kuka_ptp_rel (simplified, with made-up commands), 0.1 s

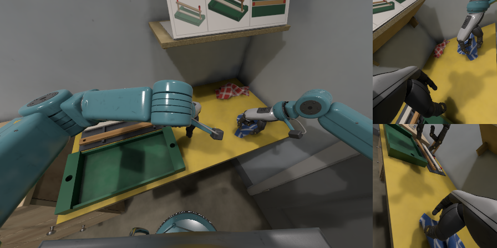R joints 42 64 -34 115 79 -62 -16, 478 -267 52, 0 0 -100, 62 78 0, 18, tips 15 24 124, 15 70 125, 6 44 74. L joints 88 13 -77 123 46 -102 81, 430 -30 140, 0 0 -100, -96 29 0, 23, tips 15 -20 124, 15 -74 126, 6 -44 74. Torso joints 214. Base. Head -2 52. Camera 183 -3 480, 62 -2 -79, -4 -100 0

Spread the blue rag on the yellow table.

R: PTP_REL {A1 -0.87, A2 -0.32, A3 -0.37, A4 -0.56, A5 -0.63, A6 0.97, A7 -0.59}
R: GRIP(18.2)
